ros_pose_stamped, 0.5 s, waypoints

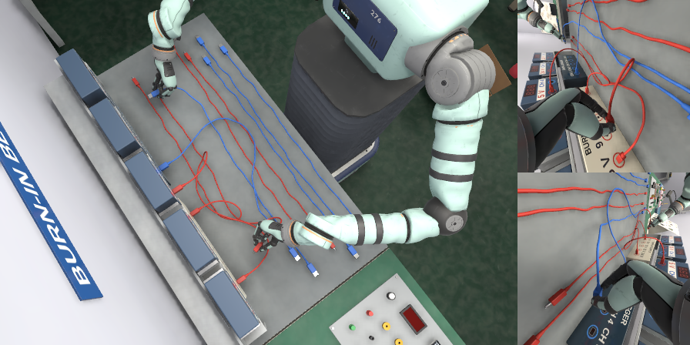R 539 -272 69, 62 -20 -76, 6 98 -21, 4, tips 13 28 104, 13 52 105, 6 38 53. L 553 258 67, 64 21 -74, -17 98 12, 1, tips 12 -30 104, 13 -50 105, 6 -38 52. Base. Camera 607 311 1094, -16 -20 -97, -81 58 1
right_pose: {position: {x: 0.5388, y: -0.2724, z: 0.0687}, orientation: {x: -0.006, y: 0.937, z: -0.110, w: 0.330}}
right_gripper: {position: 0.0039}
right_thumb: {thumb_x: 0.0128, thumb_y: 0.0283, thumb_z: 0.1041}
right_index: {index_x: 0.0130, index_y: 0.0516, index_z: 0.1048}
right_middle: {middle_x: 0.0057, middle_y: 0.0381, middle_z: 0.0528}
left_pose: {position: {x: 0.5532, y: 0.2584, z: 0.0673}, orientation: {x: -0.058, y: 0.930, z: 0.089, w: 0.351}}
left_gripper: {position: 0.0015}
left_thumb: {thumb_x: 0.0125, thumb_y: -0.0297, thumb_z: 0.1044}
left_index: {index_x: 0.0132, index_y: -0.0495, index_z: 0.1050}
left_middle: {middle_x: 0.0057, middle_y: -0.0381, middle_z: 0.0523}
base: {forward: 0.0000, left: 0.0000, turn_left: 0.000}

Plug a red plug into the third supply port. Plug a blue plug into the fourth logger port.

right_pose: {position: {x: 0.6040, y: -0.2483, z: 0.0489}, orientation: {x: -0.032, y: 0.910, z: 0.012, w: 0.414}}
right_gripper: {position: 0.0000}
right_thumb: {thumb_x: 0.0136, thumb_y: 0.0355, thumb_z: 0.1019}
right_index: {index_x: 0.0140, index_y: 0.0438, index_z: 0.1024}
right_middle: {middle_x: 0.0057, middle_y: 0.0381, middle_z: 0.0527}
left_pose: {position: {x: 0.6038, y: 0.1945, z: 0.0503}, orientation: {x: 0.035, y: 0.906, z: -0.011, w: 0.421}}
left_gripper: {position: 0.0002}
left_thumb: {thumb_x: 0.0135, thumb_y: -0.0405, thumb_z: 0.1014}
left_index: {index_x: 0.0143, index_y: -0.0404, index_z: 0.1019}
left_middle: {middle_x: 0.0057, middle_y: -0.0381, middle_z: 0.0521}
